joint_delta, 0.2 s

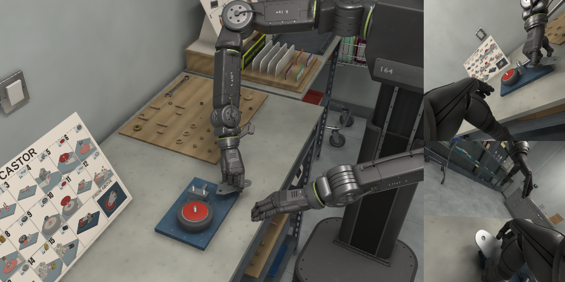R joints 85 70 -129 95 -41 11 112, 466 -338 42, 5 4 -100, 73 68 7, 25, tips 13 14 91, 13 66 91, 5 37 57, -9 34 51, -18 34 46. L joints 74 1 -102 55 103 -18 -23, 588 -168 117, 12 -27 -96, -41 87 -29, 81, tips 13 10 103, 18 -89 104, 3 -90 105, -11 -90 102, -24 -88 86. Torso joints 837. Base. Camera 1316 101 938, -68 -41 -61, -52 85 0

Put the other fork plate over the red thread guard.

R598506385554509388580485t500504499i500497499m500500500r500500500l500500500 L499500501499501499498500 B500500500
